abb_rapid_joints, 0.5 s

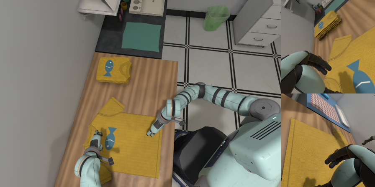R joints 67 13 -43 110 93 -107 35, 379 115 102, 0 0 -100, 7 100 0, 50, tips 12 8 105, 18 70 106, 4 71 105. L joints 59 94 -48 104 117 -56 6, 533 353 127, 0 0 -100, -83 56 0, 50, tips 12 -8 105, 18 -70 106, 4 -71 105. Torso joints 176. Base. Camera 365 237 901, 25 -25 -93, -71 -71 0
T_ROB_R: MoveAbsJ [66.9,12.6,-42.9,110.0,93.0,-107.2,35.3], vmax, fine, tool0;
T_ROB_R: g_MoveTo 50.1;
T_ROB_R: Set_thumb [12.3,7.9,104.9];
T_ROB_R: Set_index [17.7,70.2,105.7];
T_ROB_R: Set_middle [3.5,71.0,105.4];
T_ROB_L: MoveAbsJ [59.5,94.0,-47.8,104.4,116.7,-56.3,6.1], vmax, fine, tool0;
T_ROB_L: g_MoveTo 49.8;
T_ROB_L: Set_thumb [12.4,-8.3,105.0];
T_ROB_L: Set_index [17.7,-70.3,105.7];
T_ROB_L: Set_middle [3.6,-71.0,105.3];
Set_torso [175.8];
Set_base [0.0,0.0,0.0];

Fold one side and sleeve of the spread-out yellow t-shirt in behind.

T_ROB_R: MoveAbsJ [76.4,9.1,-54.6,101.6,98.1,-91.9,18.5], vmax, fine, tool0;
T_ROB_R: g_MoveTo 50.2;
T_ROB_R: Set_thumb [12.2,7.6,104.9];
T_ROB_R: Set_index [17.7,70.4,105.7];
T_ROB_R: Set_middle [3.4,70.9,105.3];
T_ROB_L: MoveAbsJ [54.3,90.5,-45.2,88.8,132.6,-62.2,-21.1], vmax, fine, tool0;
T_ROB_L: Set_thumb [12.3,-7.9,105.0];
T_ROB_L: Set_index [17.7,-70.5,105.7];
T_ROB_L: Set_middle [3.5,-70.5,105.3];
